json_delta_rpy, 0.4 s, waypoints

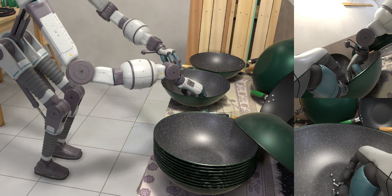R 834 70 554, 4 44 -90, 99 -13 -2, 7, tips 24 39 133, 26 77 135, 9 54 93. L 698 195 656, 49 -46 -74, -54 51 -67, 0, tips 22 -54 151, 30 -71 153, 6 -72 154. Base. Camera 923 -1478 1347, -20 87 -46, 97 23 2

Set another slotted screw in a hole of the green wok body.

{"right": {"position": {"x": -1.2, "y": 1.5, "z": -0.7}, "rotation": {"roll": 0.0, "pitch": 0.1, "yaw": 0.0}, "grip": 0.06, "thumb": {"thumb_x": -0.5, "thumb_y": 0.1, "thumb_z": 0.0}, "index": {"index_x": 0.0, "index_y": 1.0, "index_z": 0.2}, "middle": {"middle_x": 0.0, "middle_y": 0.1, "middle_z": -0.5}}, "left": {"position": {"x": 1.2, "y": -0.1, "z": -1.1}, "rotation": {"roll": 0.1, "pitch": 0.0, "yaw": 0.2}, "thumb": {"thumb_x": 2.9, "thumb_y": -14.6, "thumb_z": -6.3}, "index": {"index_x": -0.4, "index_y": 15.1, "index_z": -6.0}, "middle": {"middle_x": 0.8, "middle_y": 5.2, "middle_z": -2.1}}, "base": {"forward": 0.7, "left": -0.4, "turn_left": 0.0}}
